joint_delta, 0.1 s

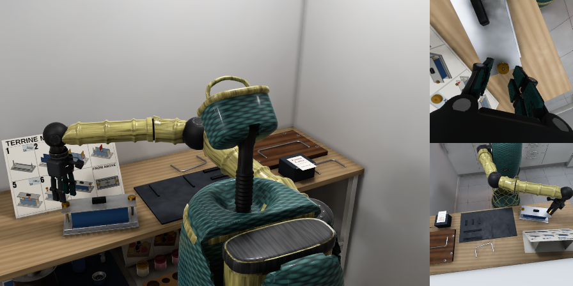R joints 102 -11 86 65 103 90 -146, 721 364 141, 0 0 -100, -66 75 0, 42. Torso joints 592. Base. Camera -885 509 1073, 82 -38 -43, -41 -91 1

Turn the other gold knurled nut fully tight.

R497500498501498497501500 B500500500
